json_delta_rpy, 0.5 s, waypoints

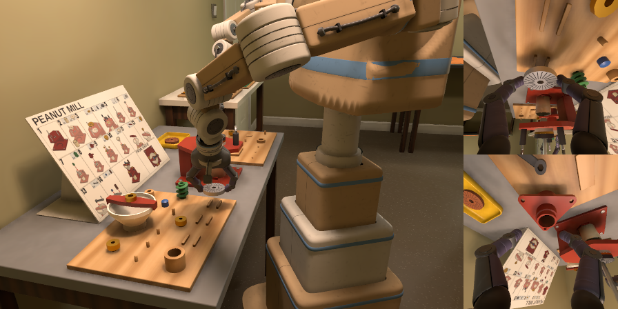R 329 -359 143, 34 21 -92, -54 84 0, 64, tips 0 -40 146, 0 40 146. L 368 44 66, -8 -41 -91, 98 -21 0, 50, tips 0 33 145, 0 -34 146. Base. Camera 475 847 478, -18 -91 -37, -98 20 -2

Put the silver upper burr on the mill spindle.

{"right": {"position": {"x": -8.0, "y": 9.5, "z": -17.8}, "rotation": {"roll": 0.8, "pitch": -0.7, "yaw": 2.5}, "grip": 0.51, "thumb": {"thumb_x": 0.0, "thumb_y": -0.3, "thumb_z": 0.0}, "index": {"index_x": 0.0, "index_y": 0.3, "index_z": 0.0}}, "left": {"position": {"x": 0.3, "y": -0.1, "z": 0.3}, "grip": 0.28, "thumb": {"thumb_x": 0.0, "thumb_y": -27.8, "thumb_z": -9.0}, "index": {"index_x": 0.0, "index_y": 41.2, "index_z": -16.0}}}
